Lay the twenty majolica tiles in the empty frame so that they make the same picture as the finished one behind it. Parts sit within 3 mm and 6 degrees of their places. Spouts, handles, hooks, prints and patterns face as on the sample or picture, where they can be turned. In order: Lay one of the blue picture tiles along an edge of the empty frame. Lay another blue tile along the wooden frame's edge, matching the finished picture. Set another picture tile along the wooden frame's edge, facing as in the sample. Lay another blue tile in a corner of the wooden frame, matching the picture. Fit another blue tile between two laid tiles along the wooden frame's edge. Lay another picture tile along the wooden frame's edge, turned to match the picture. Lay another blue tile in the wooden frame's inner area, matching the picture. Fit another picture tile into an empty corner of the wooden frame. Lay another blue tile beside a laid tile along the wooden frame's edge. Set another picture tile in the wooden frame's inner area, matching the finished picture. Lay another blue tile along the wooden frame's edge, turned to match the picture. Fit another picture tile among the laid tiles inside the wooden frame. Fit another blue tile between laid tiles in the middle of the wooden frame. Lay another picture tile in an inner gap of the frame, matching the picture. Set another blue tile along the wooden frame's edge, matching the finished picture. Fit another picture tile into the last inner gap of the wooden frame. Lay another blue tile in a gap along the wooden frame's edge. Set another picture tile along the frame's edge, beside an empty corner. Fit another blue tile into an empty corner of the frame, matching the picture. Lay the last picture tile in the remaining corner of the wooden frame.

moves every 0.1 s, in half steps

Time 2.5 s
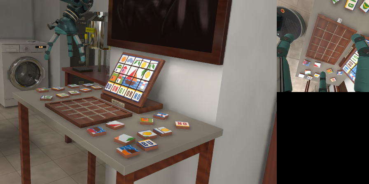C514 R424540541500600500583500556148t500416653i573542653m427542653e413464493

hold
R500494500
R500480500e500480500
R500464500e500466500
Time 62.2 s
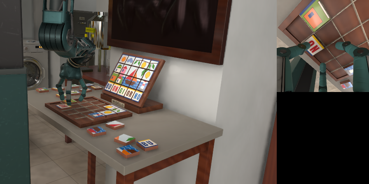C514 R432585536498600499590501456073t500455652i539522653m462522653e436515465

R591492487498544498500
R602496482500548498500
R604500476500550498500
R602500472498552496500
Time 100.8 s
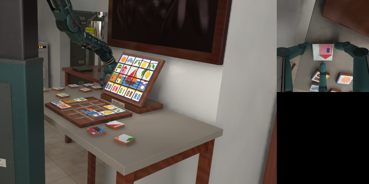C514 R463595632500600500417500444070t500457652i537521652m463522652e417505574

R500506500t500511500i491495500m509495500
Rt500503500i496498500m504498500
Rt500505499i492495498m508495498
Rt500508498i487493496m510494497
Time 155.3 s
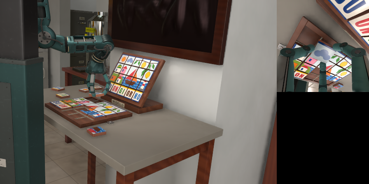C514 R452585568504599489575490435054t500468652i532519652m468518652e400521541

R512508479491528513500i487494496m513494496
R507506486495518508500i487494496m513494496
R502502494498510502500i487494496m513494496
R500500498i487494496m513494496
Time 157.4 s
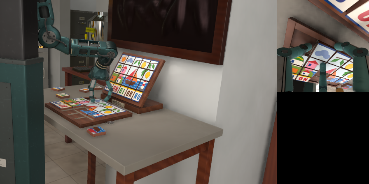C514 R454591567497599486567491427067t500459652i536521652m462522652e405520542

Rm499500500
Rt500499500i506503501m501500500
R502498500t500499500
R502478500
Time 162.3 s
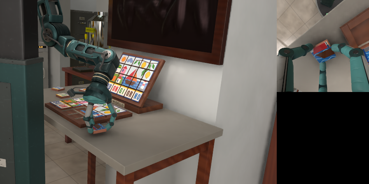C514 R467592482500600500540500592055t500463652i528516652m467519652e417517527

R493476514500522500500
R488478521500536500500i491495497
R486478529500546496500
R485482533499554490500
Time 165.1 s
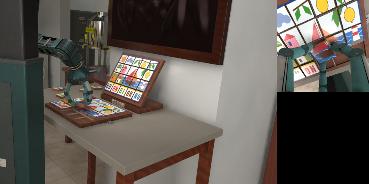C514 R443586534516599503481506402055t500463652i528516652m468519652e375518551

R493502514504522496500m512491496
R498502506502510498500i492495498m512491496
Rm512491496
Rm512491496
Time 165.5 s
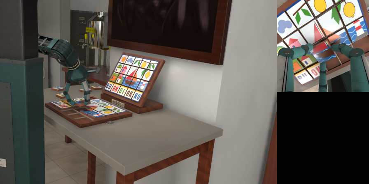C514 R442586536518598503470509405055t500463652i529516652m468519652e372517553

Rm512491496
R498502500m512491496
R498512502m512491496
R500522502m512491496
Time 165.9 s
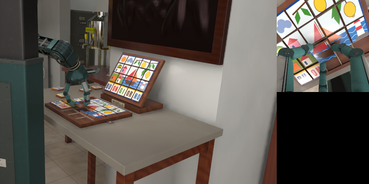C514 R442587536518598504471509405055t500463652i529516652m468519652e373517553

R500522500m512491496
R498516500m512491496
R496508500m512491496
R494502502t500508498i494496498m509493497
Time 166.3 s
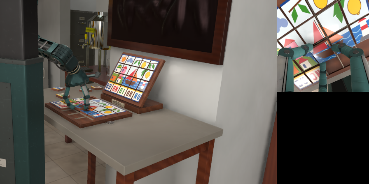C514 R441591536518598504471509405055t500463652i529516652m468518652e373518552

Rt500503499i498499499m503498499
Rt500499500i501500500m499500500
Rt500499500i501501500m499501500
Rt500498500i502501500m499501500
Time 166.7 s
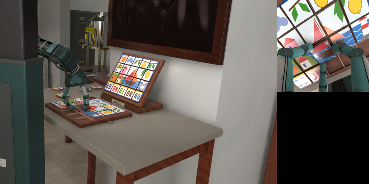C514 R441591536518598503471509405058t500462653i530517652m466519652e373517553

Rt500498500i502501500m498501500
Rt500495500i506504500m496503500
Ri506504500m494503500
Rt500498500m494504501
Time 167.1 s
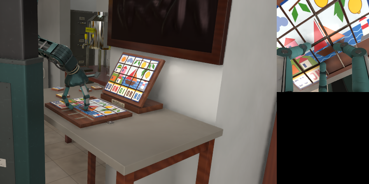C514 R441591536518598503471509405066t500457653i534520652m465520652e373517553

Rm494504501
Rm494504501
Rm494504501
hold
R498502500m493504501
R500502498
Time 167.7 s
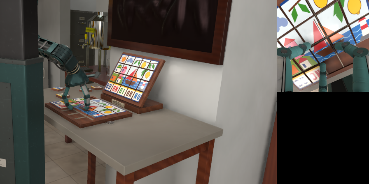C514 R441591536518598503471509405069t500457653i537521652m462522653e373518553

R500500496
R502498496
Rm495503500
Rm497502500
Rm498501500
Rm499500500
R500498500m500500499
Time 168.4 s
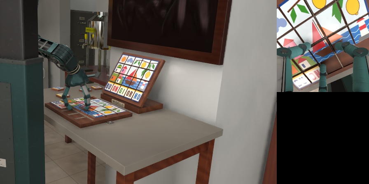C514 R442590535518598503471509405073t500457653i537521652m458524653e374518552

R500480500m501499500
R498464502m503498500
R493472512498490502500m505497500
R486488525496478504500t500497500i503502501m502499500
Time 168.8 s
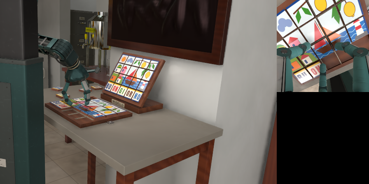C514 R441585536517598503474508404071t500457653i537521652m460523653e372517553

R477494542494466506500
R470496554493456508500t500498500i502501500
R465498564493448508500
R463500569493444508500
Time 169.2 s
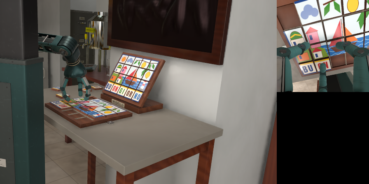C514 R434584548511599502505502400074t500455653i539523653m461522653e366516546

R461500569493442508500
R461498569493442508500
R461498569495440508500
R459500569497440508500
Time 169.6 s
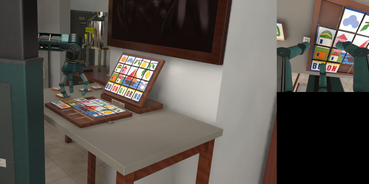C514 R425584563505600500548497412074t500455653i539523652m461522653e367517532

R457502571500440506500
R453504571500440506500
R450506572500440506500
R450508572502442504500
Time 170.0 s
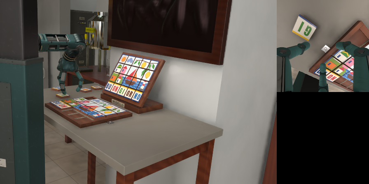C514 R415585578502600499582498443074t500455653i539523652m461522653e379519526

R455514563502448504500
R462518553502456504500
R473518540502468502500
R484514527502480502500
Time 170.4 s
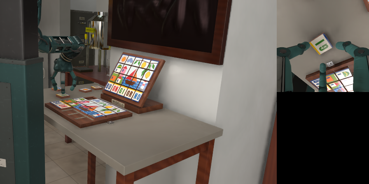C514 R407589590501600500596499473074t500455653i539523652m461522653e388521530

R493508512500490502500
R498502504
R500500500
hold
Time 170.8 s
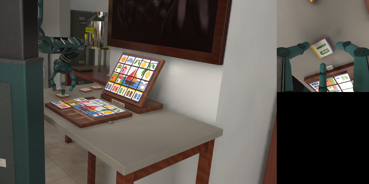C514 R406590591500600500597500478074t500455653i539523652m461522653e390521532

R500504500t500501500m501500500
R500518500t500504499i495497499m505497499
R500532500t500502500i498499500m502499500
R500528500t500507500i494497500m506497500
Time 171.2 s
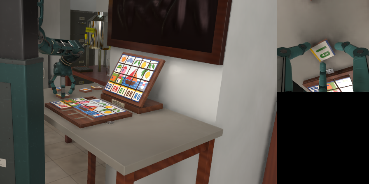C514 R406594591500600500597500477068t500457652i536521652m464521652e390521532

R500514500t500510500i492495500
Rt500505500i496498500
Rt500499500i496498500m499500500
Rt500502500m503498500
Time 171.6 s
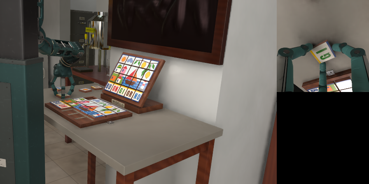C514 R406595591500600500597500478059t500462653i530518652m466520653e390521533

Rt500507498i494496498m508495498
Rt500511497i490494496m513493496
Rt500511497i489494496m513492496
R500498500
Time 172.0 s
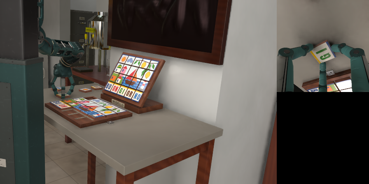C514 R406595591500600500597500477055t500464652i528516651m467519652e390521533

R500482500
R500466498500502500500
R507468490500510500500
R515476481500522500500
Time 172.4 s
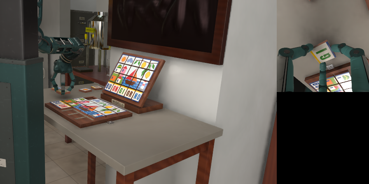C514 R407589590500600500596500472054t500464652i528516651m467519652e389521531

R526478470500536500500
R533478460500546500500i492495498m513492496
R540482453500556500500
R544488449500562500500
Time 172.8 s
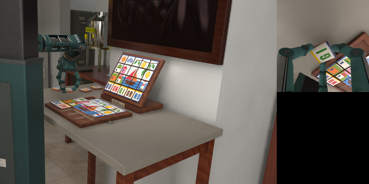C514 R414585581499600501579501439055t500464652i528516651m467519652e381520526

R542494447500562498500
R542498447500562498500
R538500447500564500500
R534500448500564500500
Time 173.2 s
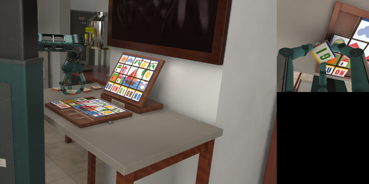C514 R423584569499600502541502409055t500464652i528516651m467519652e371518529

R532500450500564500500
R528500452500564502500
R524500454502564502500
R520500453502564502500
